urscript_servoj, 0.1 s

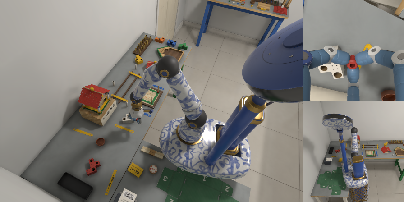R joints 13 27 2 130 0 22 -80, 399 -65 91, 1 1 -100, 36 93 2, 10, tips 0 -14 132, 10 6 132, -12 7 132. Torso joints 584. Base. Camera 212 563 1183, 9 -59 -80, -98 -19 3
servoj([0.2335, 0.4733, 0.0373, 2.2737, -0.0052, 0.3906, -1.4007])
rq_move(237)
set_thumb([0.000, -0.014, 0.132])
set_index([0.010, 0.006, 0.132])
set_middle([-0.012, 0.007, 0.132])
set_torso([0.584])
set_base([0.000, 0.000, 0.0000])

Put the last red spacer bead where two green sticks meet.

servoj([0.3685, 0.4597, 0.0198, 2.2622, -0.0156, 0.4207, -1.4863])
rq_move(255)
set_thumb([0.000, -0.012, 0.131])
set_index([0.006, 0.004, 0.129])
set_middle([-0.008, 0.005, 0.130])
